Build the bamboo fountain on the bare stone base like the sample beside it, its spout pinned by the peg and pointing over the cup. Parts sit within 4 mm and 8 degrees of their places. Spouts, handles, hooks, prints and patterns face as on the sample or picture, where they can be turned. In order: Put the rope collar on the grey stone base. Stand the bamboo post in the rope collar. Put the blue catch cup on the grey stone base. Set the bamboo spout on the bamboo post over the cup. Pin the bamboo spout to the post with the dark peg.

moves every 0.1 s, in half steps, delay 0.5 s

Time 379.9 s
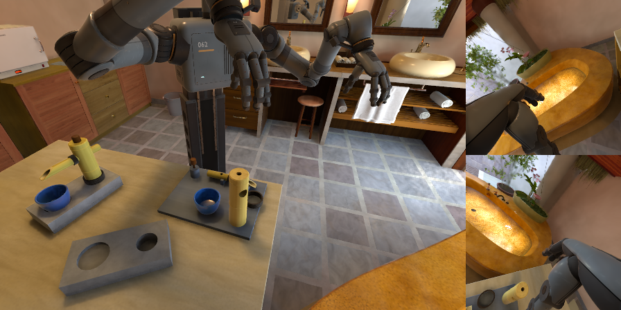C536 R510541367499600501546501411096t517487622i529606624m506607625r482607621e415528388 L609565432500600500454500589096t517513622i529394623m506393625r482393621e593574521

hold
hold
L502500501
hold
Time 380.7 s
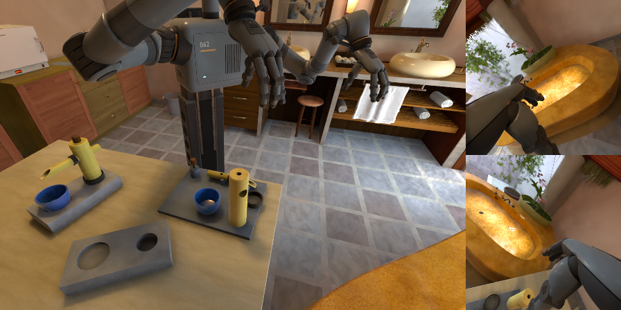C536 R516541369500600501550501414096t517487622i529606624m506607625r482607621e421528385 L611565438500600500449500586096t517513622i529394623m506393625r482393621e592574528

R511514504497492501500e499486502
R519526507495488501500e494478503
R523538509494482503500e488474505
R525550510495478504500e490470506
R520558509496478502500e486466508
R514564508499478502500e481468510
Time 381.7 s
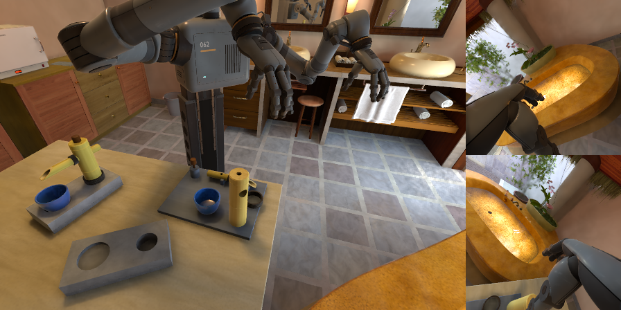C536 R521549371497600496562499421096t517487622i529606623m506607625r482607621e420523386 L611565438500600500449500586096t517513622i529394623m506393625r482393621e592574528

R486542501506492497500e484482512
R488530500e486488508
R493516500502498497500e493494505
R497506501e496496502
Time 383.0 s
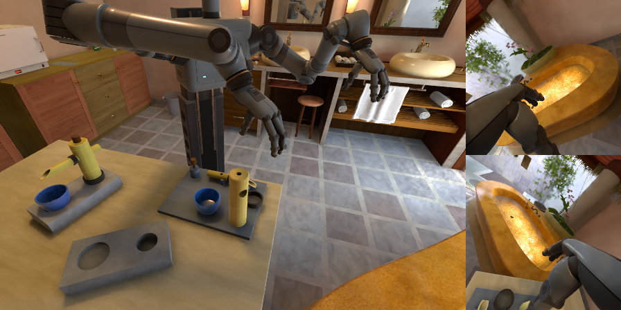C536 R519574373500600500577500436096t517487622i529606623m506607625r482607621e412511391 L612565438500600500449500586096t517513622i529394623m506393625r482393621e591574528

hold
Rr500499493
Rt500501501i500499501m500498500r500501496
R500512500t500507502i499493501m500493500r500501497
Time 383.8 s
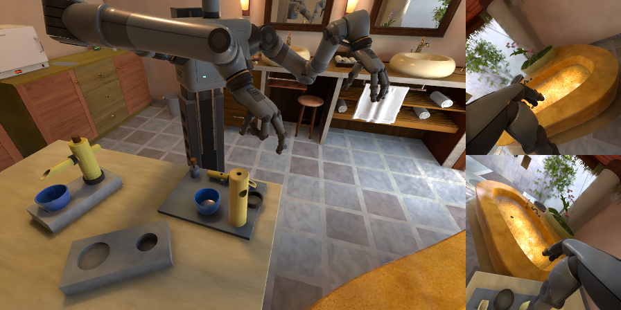C536 R519574373500600500577500436096t517487622i529606624m506607625r487539569e412511391 L611565438500600500449500586096t517513622i529394623m506393625r482393621e591574528

R499596502i500499500m500499500
R499598502t500505501i500495500m500497500
R500596500t500501500i500499500m500499500
R500590500500500500500t500501500i500499500e525532489
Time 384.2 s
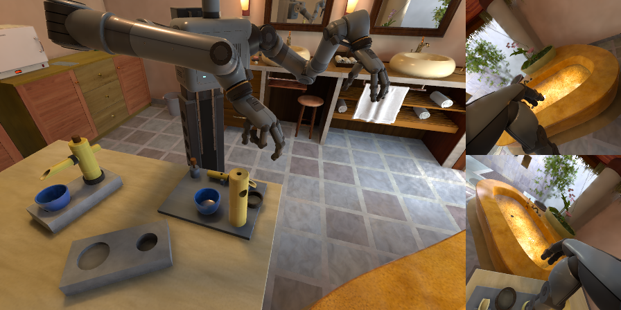C536 R519582373500600500577500436079t517498624i528593625m506595625r487540567e413513390 L612565438500600500449500586096t517513622i529394623m506393625r482393621e591574528

R499584502t500507500i500497500m500495499r500500498e524534491
R499564502t500501499i500501500m500499500r500499500
R497544501r500500501
R498522499r500500501
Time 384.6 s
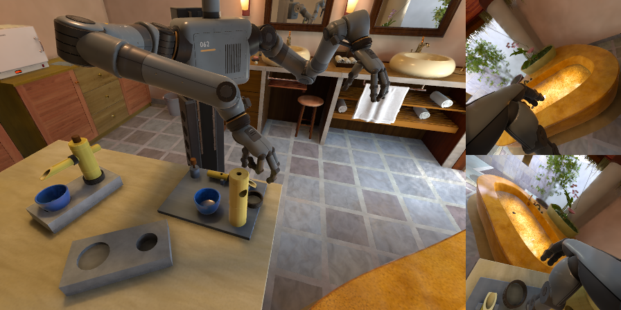C536 R519603373500600500577500436073t517502624i527590625m506592625r487540567e416521388 L612565438500600500449500586096t517513622i529394623m506393625r482393621e591574528

R500508500m500501500
hold
hold
R496508507
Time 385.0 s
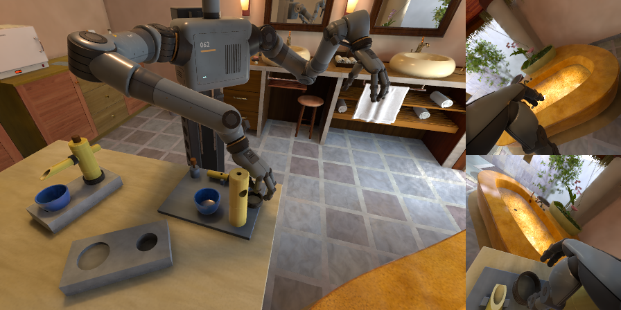C536 R519619373500600500577500436068t517505624i527589625m506589624r487540566e421528386 L612565438500600500449500586096t517513622i529394623m506393625r482393621e592574528

R493520512
R494530510
R498534508t500504500i500497500m500497500
R498530503t500505501i500498500m500499500
R500522500t500510501i500496501m500496500r500500498
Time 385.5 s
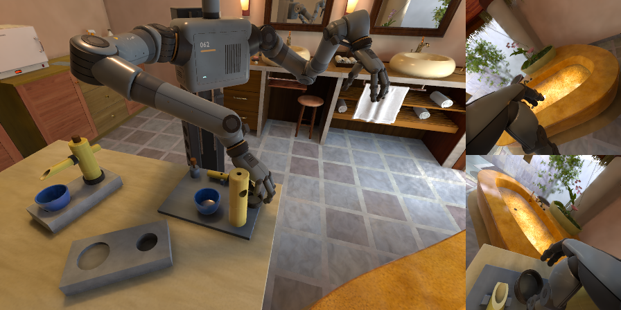C536 R519621373500600500577500436071t517503623i528591625m506591624r487540567e421530385 L612565438500600500449500586096t517513622i529394623m506393625r482393621e592574528

R500512500t500503500i500499500m500499500r500500501
Rt500499500i500499500m500498500r500500501
Rr500500501
Rt500502500i500498500m500497500
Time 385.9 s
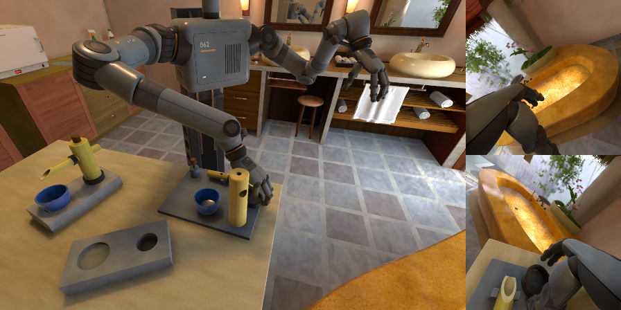C536 R518625375500600500577500436071t517503623i528591625m506591624r487540567e422533385 L611565438500600500449500586096t517513622i529394623m506393625r482393621e592574528

Rt500504500i500495500m500495500
Rm500495500
Rt500504500i500495500m500495500
Rt500499500i500495500m500501500
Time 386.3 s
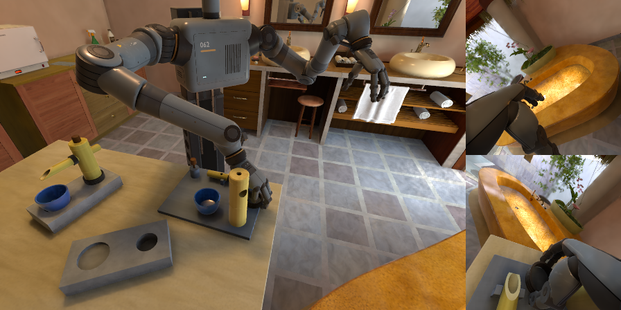C536 R518630375500600500577500436062t517509624i527587625m506588625r487540567e423535385 L612565438500600500449500586096t517513622i529394623m506393625r482393621e592574528

Rt500502500i500499500m500499500
Rt500508500i500498500m500497500r500500498
Rt501514499i500496500m500494499r500500497
Rt501514499i500495500m500494499r500500497
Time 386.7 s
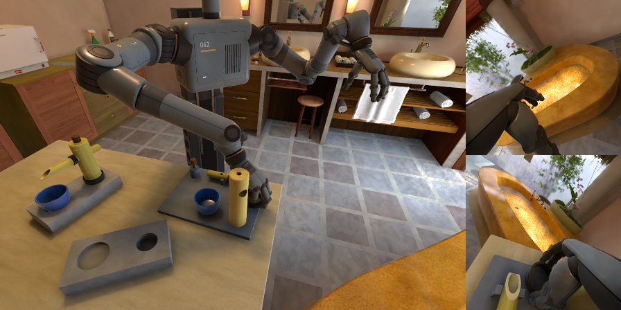C536 R518629375500600500577500436058t517510624i527584625m506584625r487540567e423535385 L612565438500600500449500586096t517513622i529394623m506393625r482393621e592574528

Rt501514498i499493499m500492498r500500497
Rr500500497
Rr500500497
Rm500493499r500500497
R500496500
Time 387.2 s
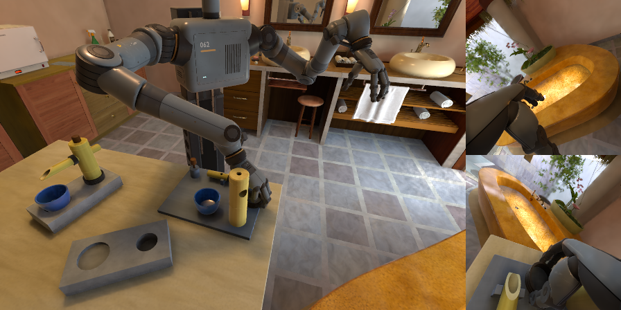C536 R518629375500600500577500436054t517512624i527582625m506583625r487540565e423535385 L612565438500600500449500586096t517513622i529394623m506393625r482393621e592574528

R500482500r500501497
R500462500
R500436500
R499414502r500501499
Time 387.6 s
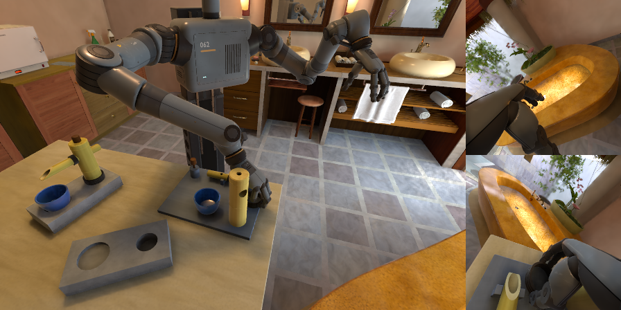C536 R518629375500600500577500436054t517511623i527581624m506582624r487540561e423535385 L612565438500600500449500586096t517513622i529394623m506393625r482393621e592574528

R496400502
R492396502500502500500
R484398504500504500500
R472402509500506500500
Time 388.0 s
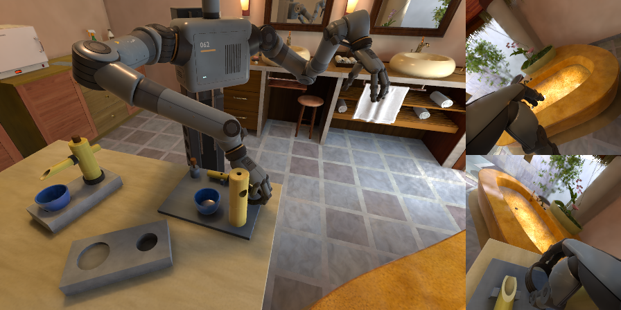C536 R518624375500600500577500436054t517511623i527581624m506582624r487541558e421533385 L612565438500600500449500586096t517513622i529394623m506393625r482393621e592574528

R453414514500512500500
R433430519502518501500
R414456517502524501500
R404480507500528500500
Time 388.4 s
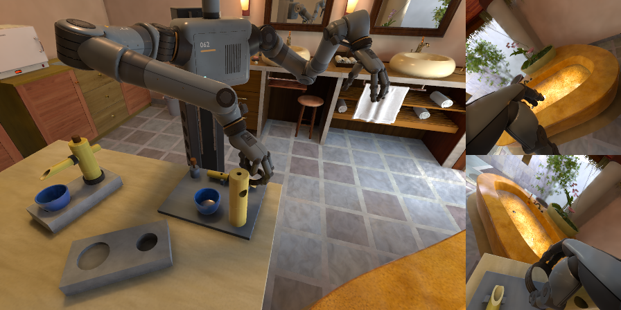C536 R517605375500600500576500436054t517511623i527581624m506582624r487542557e416522388 L612565438500600500449500586096t517513622i529394623m506393625r482393621e592574528

R402492485500532500500
R407494465502536501500
R414494448502538501500
R422494439502536501500
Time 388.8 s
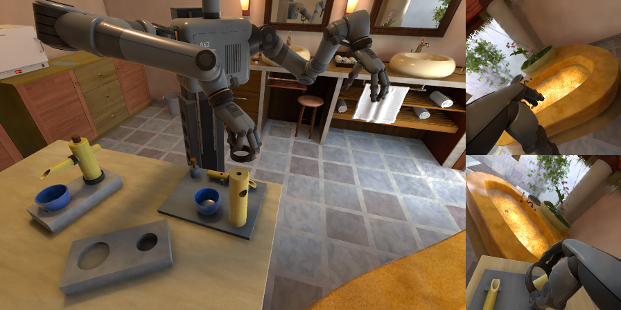C536 R507587378500600500571499429054t517511623i527581624m506582624r487542557e404514395 L612565438500600500449500586096t517513622i529394623m506393625r482393621e592574528

R425492429500536500500
R428492424499536502500
R432494422499536502500
R435500421500536500500
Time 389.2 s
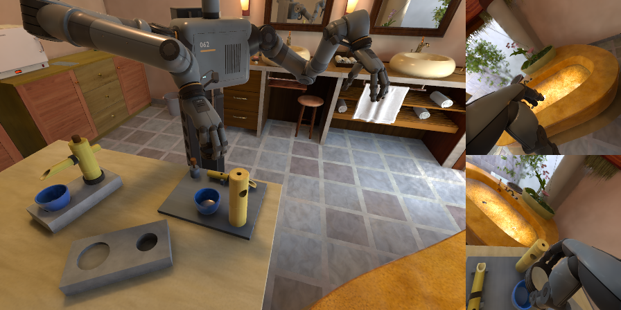C536 R485583375501600500549499413054t517511623i527581624m506582624r487542557e388511408 L611564438500600500450500586096t517513622i529394623m506393625r482393621e592574528

R436512419500536500500
R438526423500534500500
R444544429500530500500
R452564440499526502500e519508472
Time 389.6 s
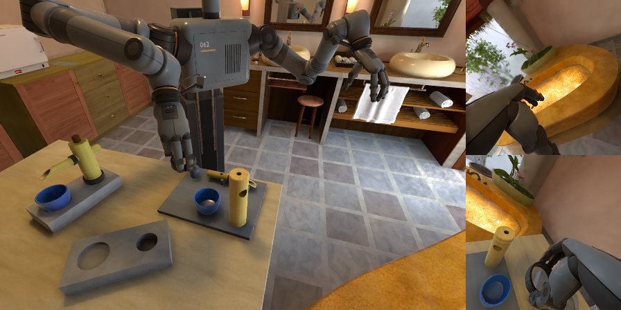C536 R469581359500600500524500403054t517511623i527581624m506582624r487542557e382510415 L611565438500600500449500586096t517513622i529394623m506393625r482393621e592574528

R464582454499520502500
R477592468498514499500
R487596483498508499500
R494590494
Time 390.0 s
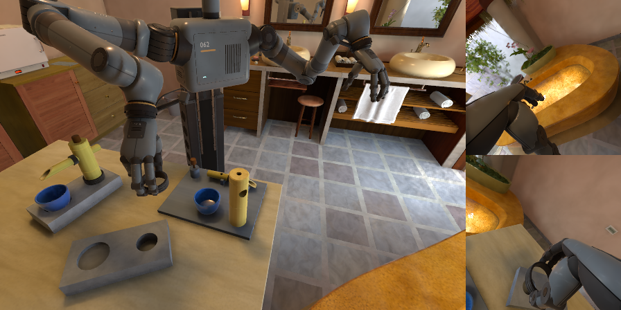C536 R455585342501600500498500400054t517511623i527581624m506582624r487542557e382511414 L611565438500600500449500586096t517513622i529394623m506393625r482393621e592574528

R498570499
R500546500500502500500
R502522501
hold
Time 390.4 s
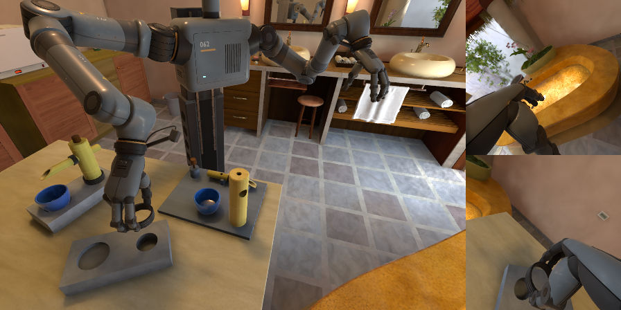C536 R448603333500600500485500401054t517511623i527581624m506582624r487542557e387514407 L612565438500600500449500586096t517513622i529394623m506393625r482393621e591574529

hold
hold
hold
hold
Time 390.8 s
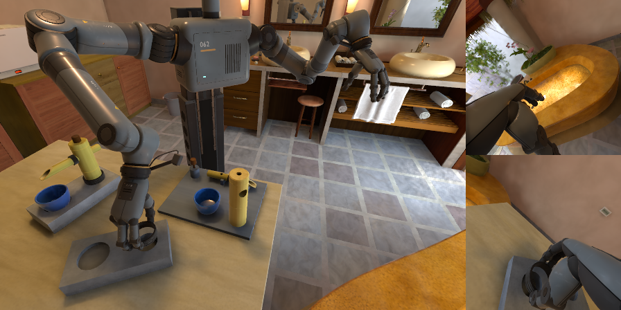C536 R447617333500600500483500401054t517511623i527581624m506582624r487542557e391519402 L611565438500600500449500586096t517513622i529394623m506393625r482393621e591574529

R500510500499498502500
R500522500501498503500
R498526499501500503500
R498522499
R500514500
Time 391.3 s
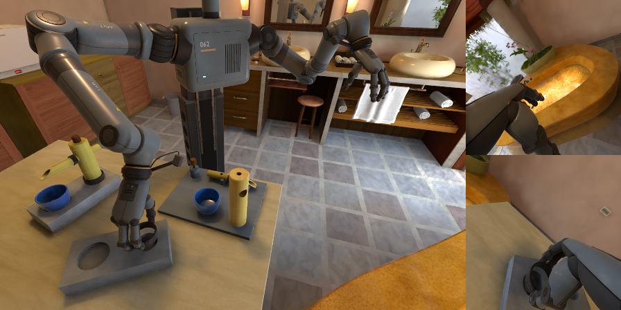C536 R447617333500600500483500401054t517511623i527581624m506582624r487542557e391520402 L611565438500600500449500586096t517513622i529394623m506393625r482393621e591574528

hold
hold
Rt500510499i500495500m500494499r500501499
R500502500t500503500i500498500m500498500r500500499
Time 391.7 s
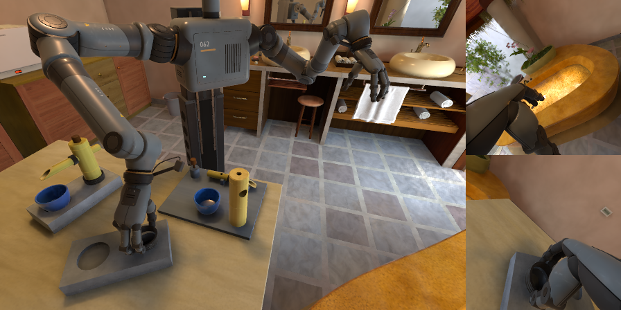C536 R447621333499600500484500401054t517511623i527581624m506582624r487542557e392521401 L612565438500600500449500586096t517513622i529394623m506393625r482393621e591574528

Rt500499500i500501500m500501500r500499500
Rt500499500m500502500r500499501
Rt500499500i500502500m500502500
Rt500498500i500503500m500503500
Rt500494500i501506500m500505500r500500501
Rm500505500r500499505
Rm500503500r500499505
